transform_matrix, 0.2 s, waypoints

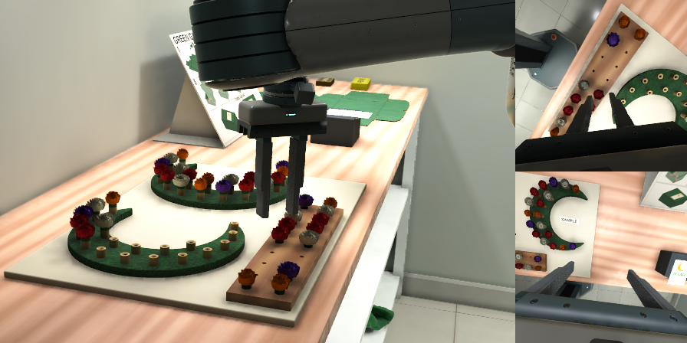R 516 -301 1103, 0 0 -100, 0 -100 0, 128. L 454 167 943, 1 0 -100, 74 68 1, 40. Base. Camera 179 1230 1317, 27 -92 -28, -96 -29 4
right matrix: 1.000 -0.001 -0.002 0.516 -0.001 -1.000 0.000 -0.301 -0.002 0.000 -1.000 1.103; gripper: 0.128
left matrix: -0.677 0.736 0.005 0.454 0.736 0.677 0.004 0.167 -0.001 0.007 -1.000 0.943; gripper: 0.040
base: 0.000 0.000 0.000

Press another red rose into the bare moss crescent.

right matrix: 1.000 -0.001 -0.002 0.516 -0.001 -1.000 -0.002 -0.301 -0.002 0.002 -1.000 1.103
left matrix: -0.703 0.711 0.002 0.449 0.711 0.703 0.000 0.164 -0.002 0.001 -1.000 0.935
